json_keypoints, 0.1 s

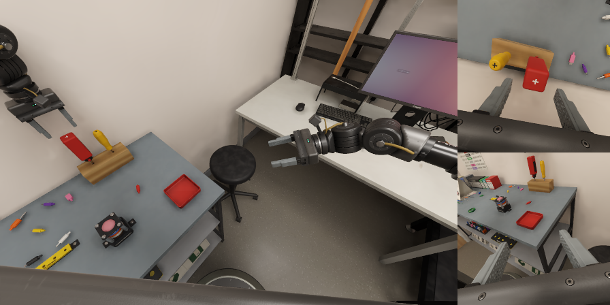R 503 -114 1084, -3 93 -38, 100 3 0, 78. L 527 610 1121, 0 0 -100, -80 60 0, 66. Base. Camera 127 6 1519, 64 5 -76, 7 -100 0
{"right": {"points": [506.2, -224.7, 1129.6, 454.0, -115.1, 1084.1, 552.0, -112.2, 1084.4]}, "left": {"points": [527.3, 609.9, 1240.9, 493.0, 636.2, 1120.9, 561.9, 584.6, 1120.8]}, "base": [0.0, 0.0, 0.000]}

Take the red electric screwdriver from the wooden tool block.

{"right": {"points": [506.2, -224.5, 1129.5, 454.0, -114.9, 1084.1, 552.0, -112.0, 1084.3]}, "left": {"points": [525.7, 608.9, 1211.7, 490.6, 635.3, 1092.0, 559.1, 583.2, 1091.3]}}
